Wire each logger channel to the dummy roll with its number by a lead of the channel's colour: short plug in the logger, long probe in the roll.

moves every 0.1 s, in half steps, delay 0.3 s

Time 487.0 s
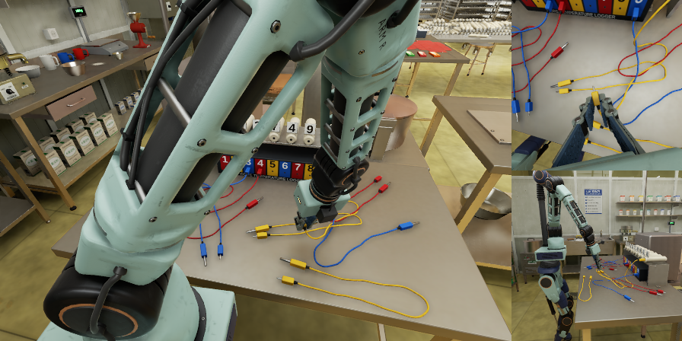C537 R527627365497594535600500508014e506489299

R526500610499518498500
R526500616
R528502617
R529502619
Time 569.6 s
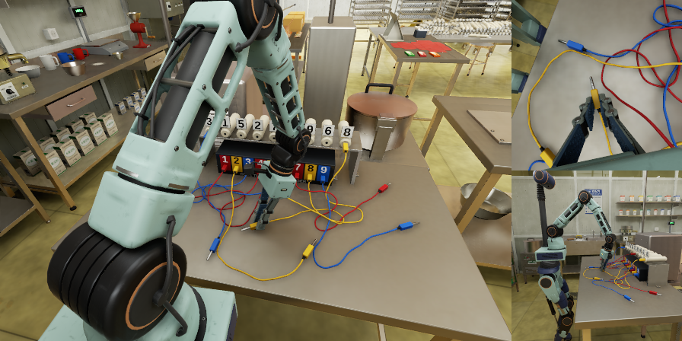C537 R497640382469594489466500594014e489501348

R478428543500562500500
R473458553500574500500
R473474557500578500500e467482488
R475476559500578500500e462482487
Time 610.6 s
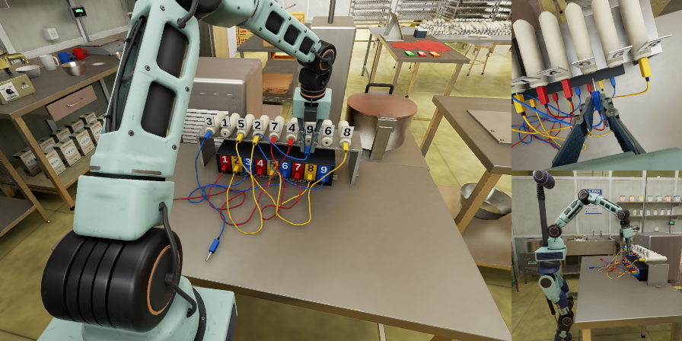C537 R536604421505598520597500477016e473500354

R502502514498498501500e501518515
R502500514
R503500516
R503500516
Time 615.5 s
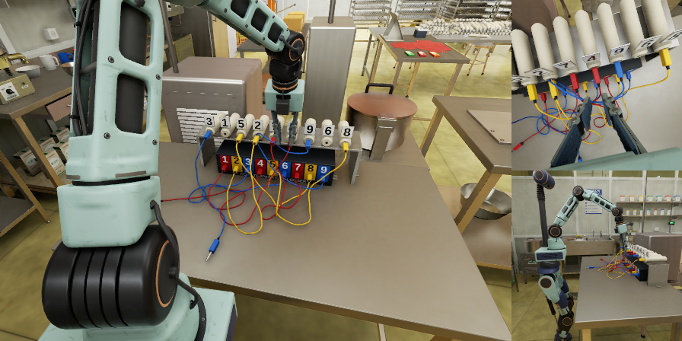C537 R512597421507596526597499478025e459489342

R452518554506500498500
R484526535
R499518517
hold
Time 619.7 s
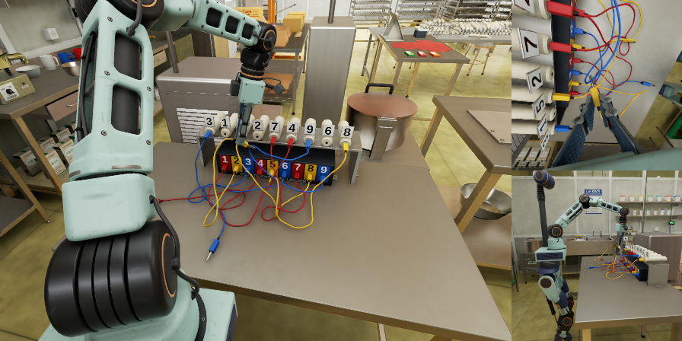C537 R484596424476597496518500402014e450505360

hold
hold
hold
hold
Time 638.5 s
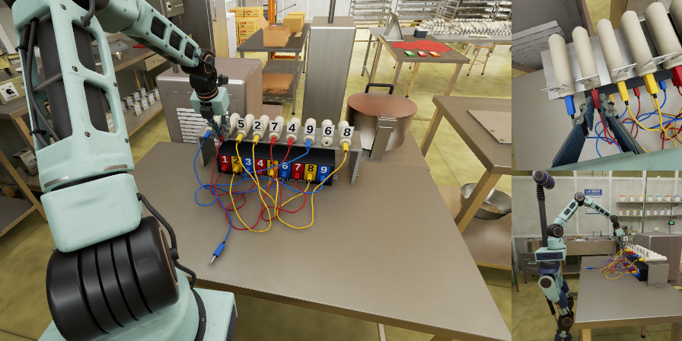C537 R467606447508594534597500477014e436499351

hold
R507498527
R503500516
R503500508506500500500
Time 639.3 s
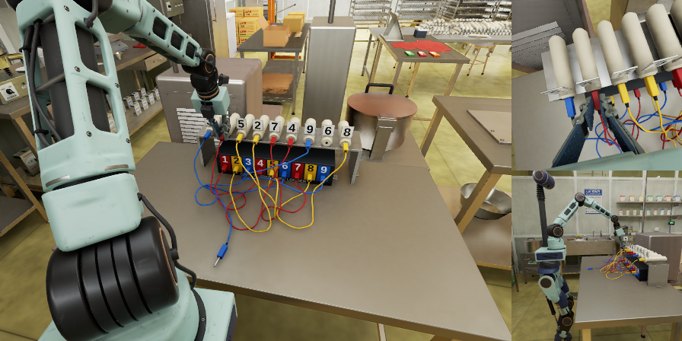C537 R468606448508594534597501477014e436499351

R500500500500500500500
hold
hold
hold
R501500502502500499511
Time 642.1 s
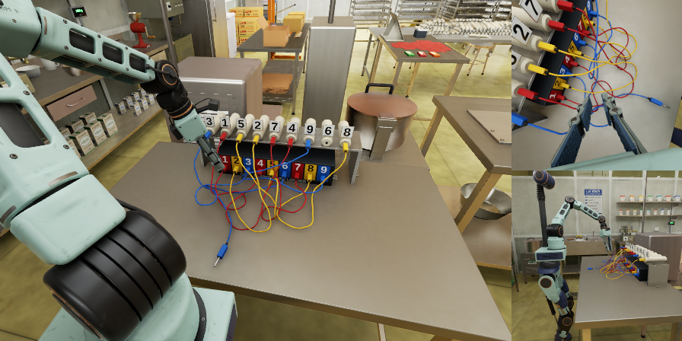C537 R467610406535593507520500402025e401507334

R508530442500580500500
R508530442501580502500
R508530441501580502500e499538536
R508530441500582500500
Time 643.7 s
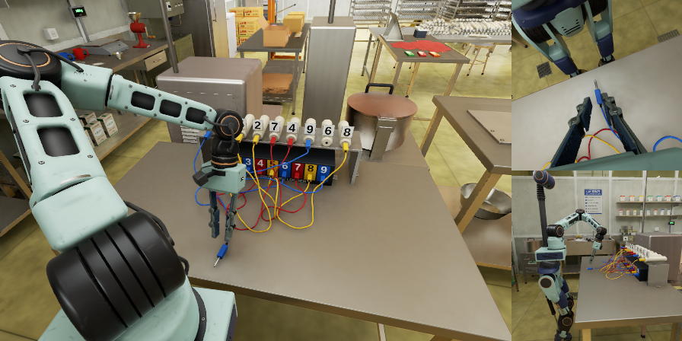C537 R472632362488594467407500536025e405529357

R500504500
R498520501
R498540501
R498554501
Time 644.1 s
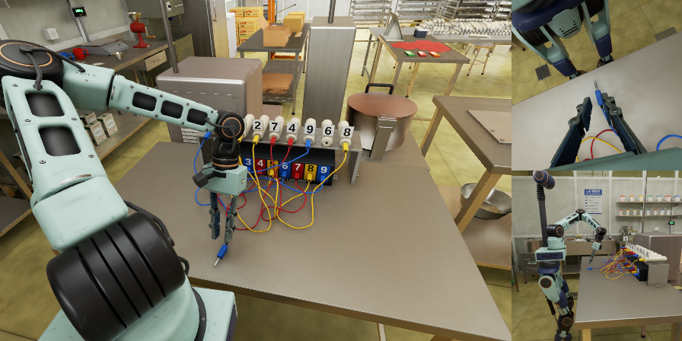C537 R472632362487594468407500537025e405529358

R498558501502498499500e501536516
R498546501e497530511
R500528500502500499500
R500512500
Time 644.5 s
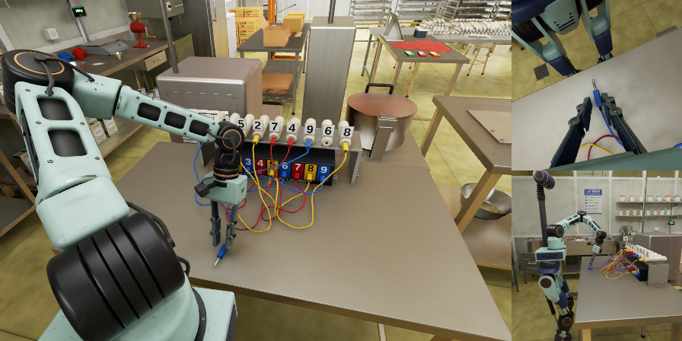C537 R471643362487594467407500536025e406535361

R500506500500500500475
hold
hold
hold
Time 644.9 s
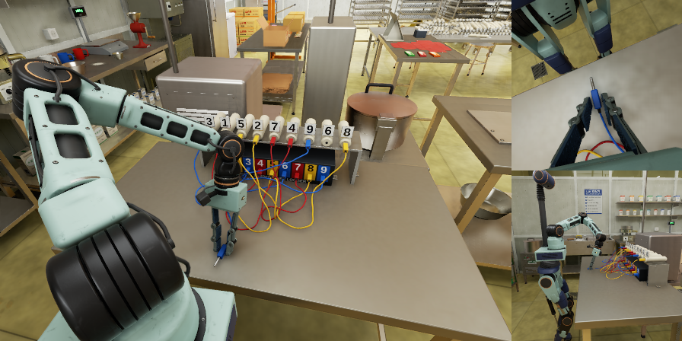C537 R471646363487594468407499536025e406537362

hold
hold
hold
hold
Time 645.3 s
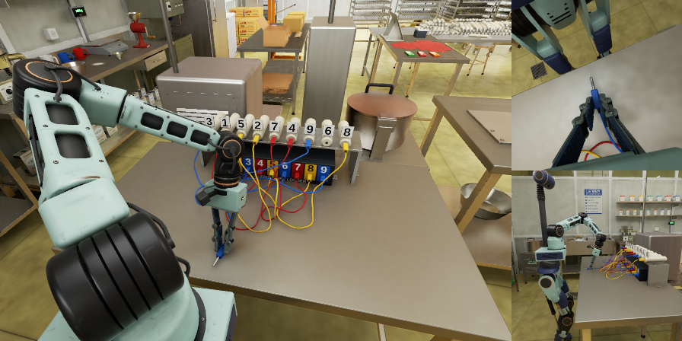C537 R471646363487594468407499536014e406537362

R504486499
R504464499499500496500
R500432500
R501408502500496500500e487452466
R513400508500480500500
R529402518498464501500
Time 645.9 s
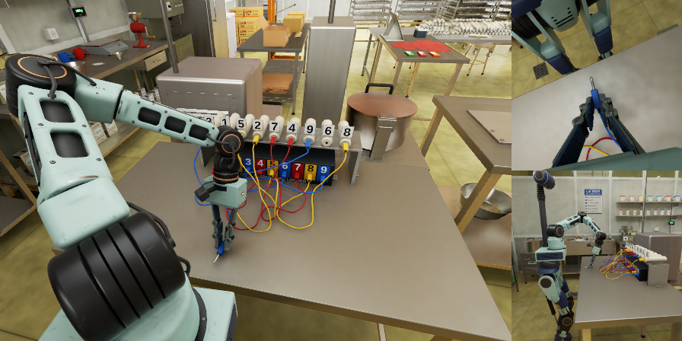C537 R471641363488594468407501536014e406535361

R547428527496444499500
R562458534496428499500
R568476539496420499500
R568482539498420501500
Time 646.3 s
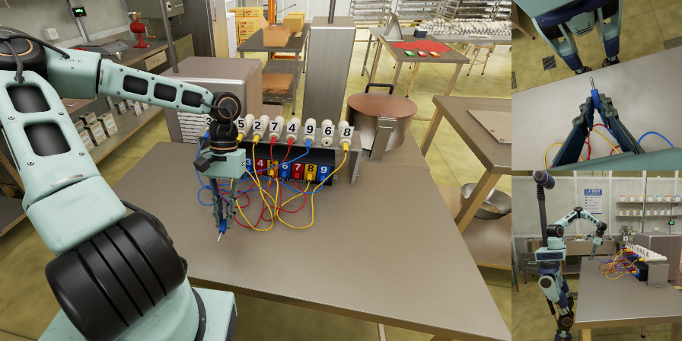C537 R477619366497594466401501511014e405522353

R566484539500422500500e515478495
R566482539499420498500e515476493
R566482539499422498500e520468489
R566484539499422498500
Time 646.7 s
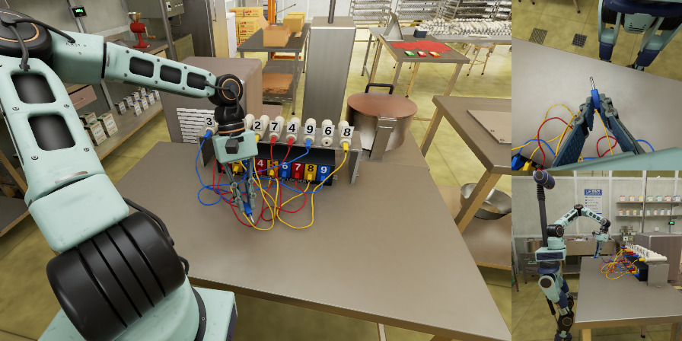C537 R492615374516594469411500454014e410518353

R565484538499422498500
R563482538499422498500
R563482538498422501500
R564484540498420501500
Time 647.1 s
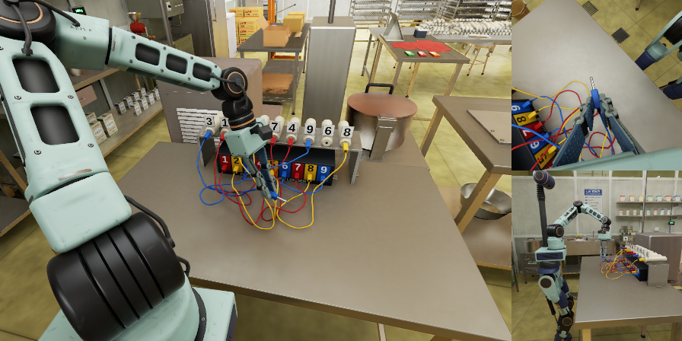C537 R506611382532593483453500412014e416509351

R564484540500420500500
R562484536500422500500
R562484536500422500500
R563486538500422500500
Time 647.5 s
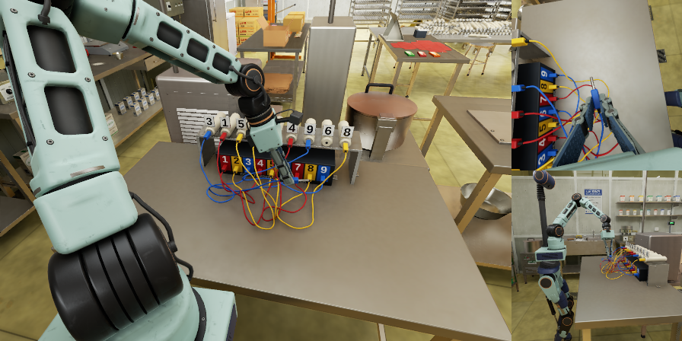C537 R520608391536593503510500400014e433496346

R561484537500424500500
R561484537500424500500e606488478
R562484536500422500500
R559488539500424500500
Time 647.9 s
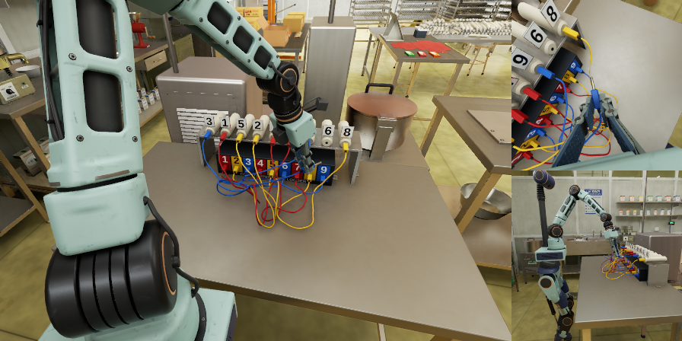C537 R532605398530593520557499418014e452489341

R553498546501436502500
R543512553501452502500
R524522549500474500500
R512522536
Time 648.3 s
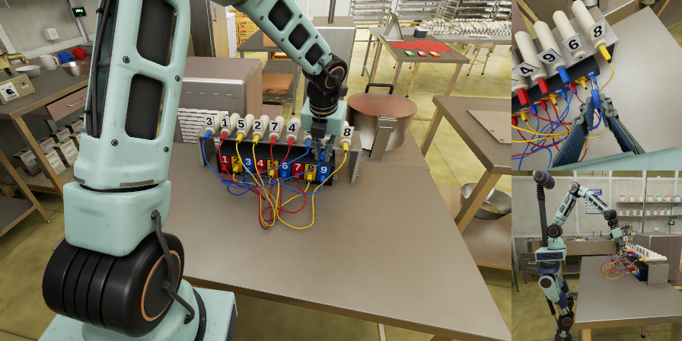C537 R547601408513593534594499465014e479490338

R502514518
R500504506
hold
hold
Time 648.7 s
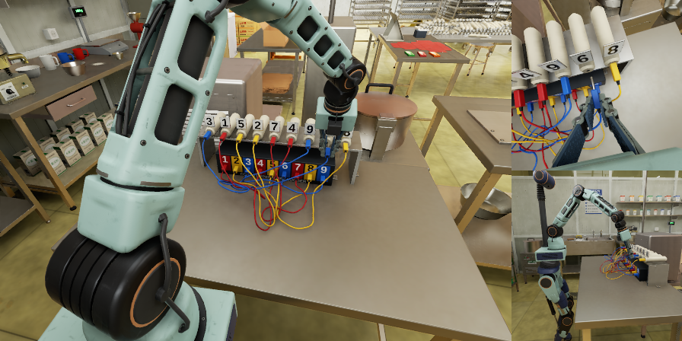C537 R551605415509593535597499477014e485495343

R499504511499498503500
R500508519
R502506518
R502500514
R504498513
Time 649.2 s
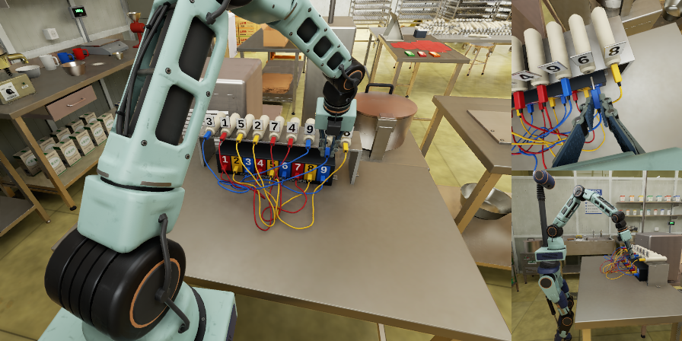C537 R551605417508593535597500477014e486497345

R503502516
R505500522
R504500524
R505500528
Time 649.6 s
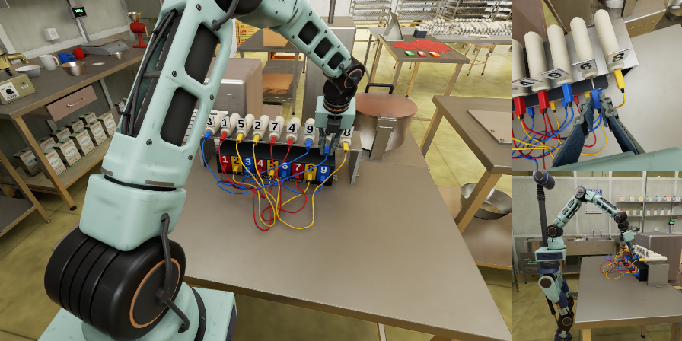C537 R551606420508593535597500477014e487499347

R506500532504500499500
R505500534
R507500540
R507500540506500498500
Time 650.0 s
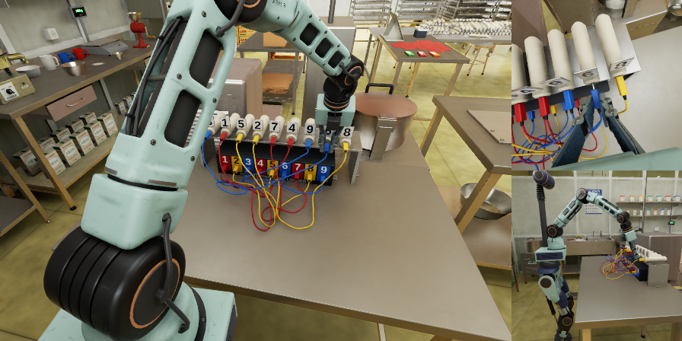C537 R552606424508594534597500477014e487502350

R504500532
R506500536508500497500
hold
R503500528
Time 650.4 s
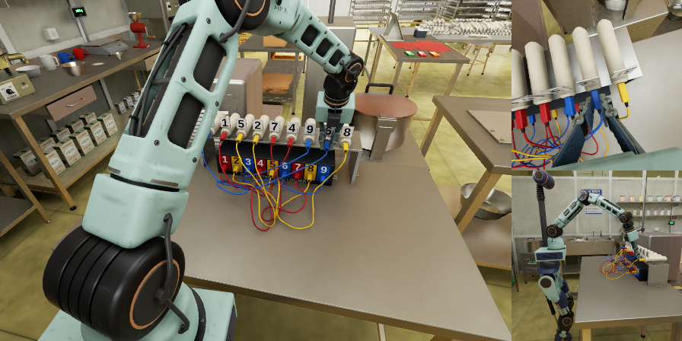C537 R553606427508594534597500477014e488504352

R502500518508500497500
R500500513506500498500
R500500506e494496500
Re494498502
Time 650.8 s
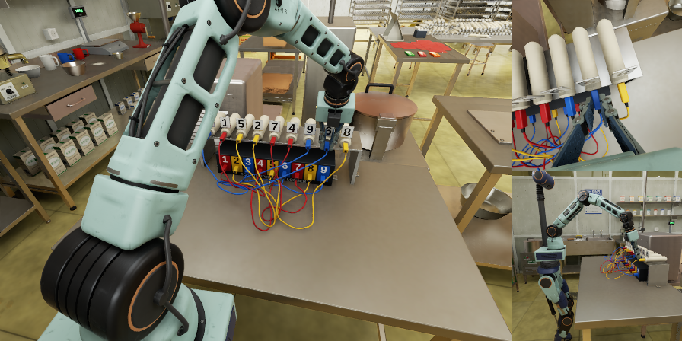C537 R553606427508594534597500477014e488504351

hold
hold
R500500500500500500500
hold
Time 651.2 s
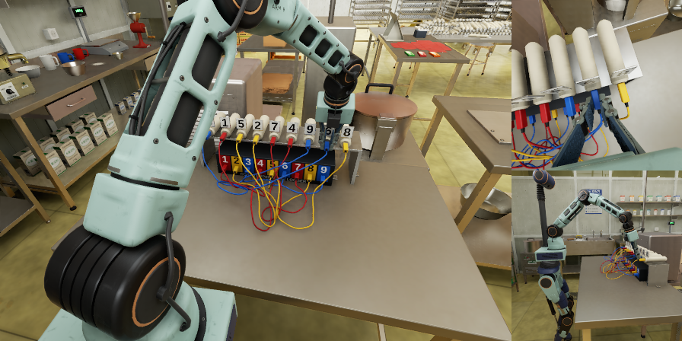C537 R553606427508594534597500477014e487503352

hold
hold
R501500502500500500511
R501500504502500499500
R500502506
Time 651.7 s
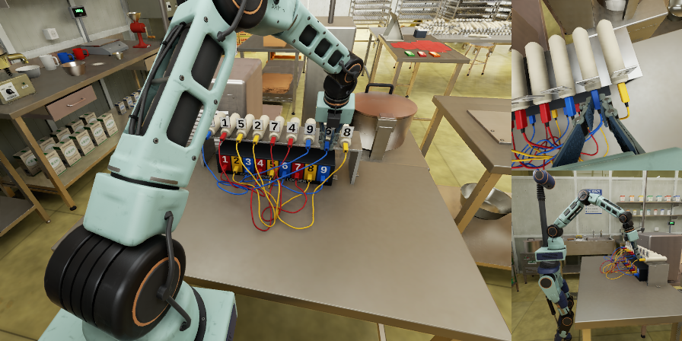C537 R553606427508594534597500477014e487503352

hold
hold
hold
R499486490
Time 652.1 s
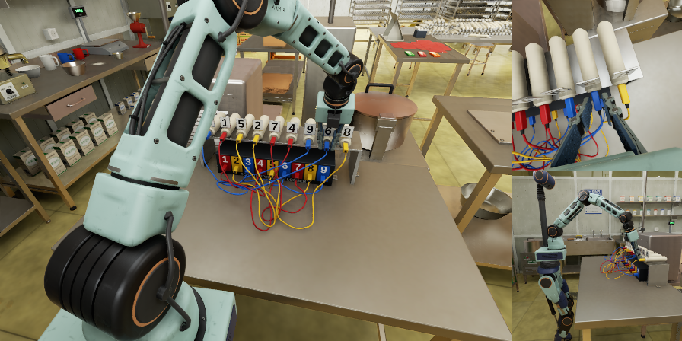C537 R553606427508593535597500477025e487504352

R494470481
R479450467
R464440455500500500503
R450436445
R440438440500500500513
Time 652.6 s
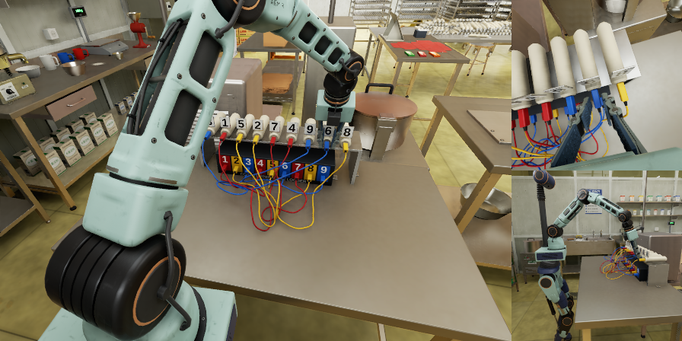C537 R552602425508593535597500477025e484499347

R434440435
R438444432498500501517
R443450435
R449456441499498503510
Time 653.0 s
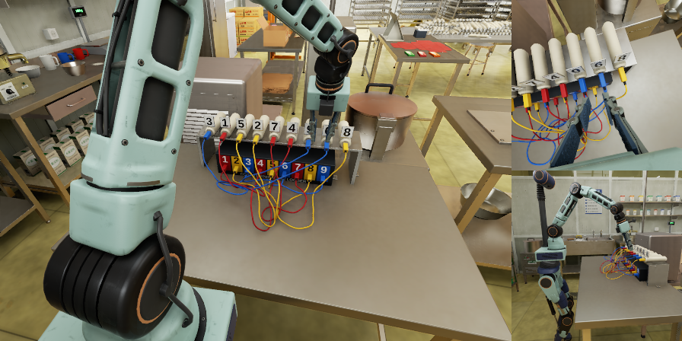C537 R541588413509593536597499477038e474485332

R460466456
R476478472
R489492487
hold
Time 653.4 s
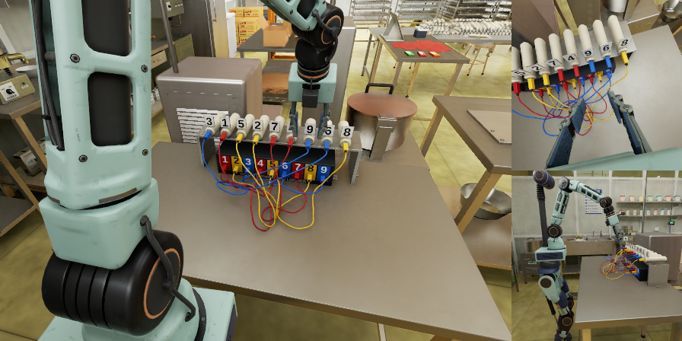C537 R528578400509593536597500477055e466478315

hold
hold
hold
hold
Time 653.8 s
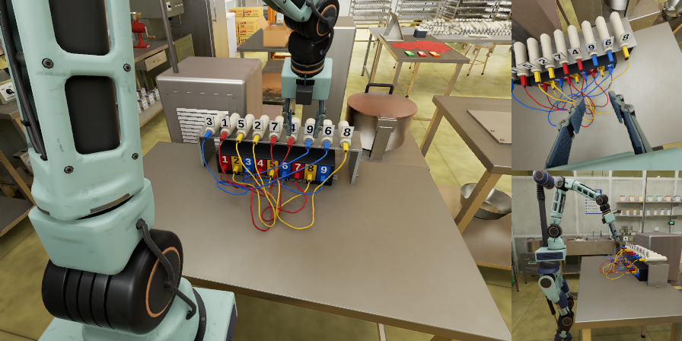C537 R526576397508593536597500478055e465477313

hold
hold
hold
hold
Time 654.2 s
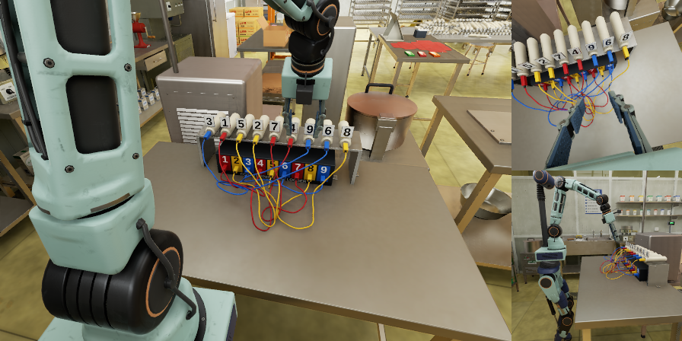C537 R526576397508593536597500478055e466477313

hold
hold
hold
hold
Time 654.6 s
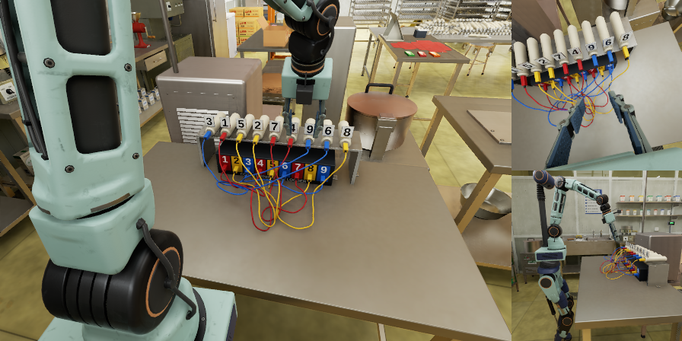C537 R526576397508593536597500478055e466477313

done
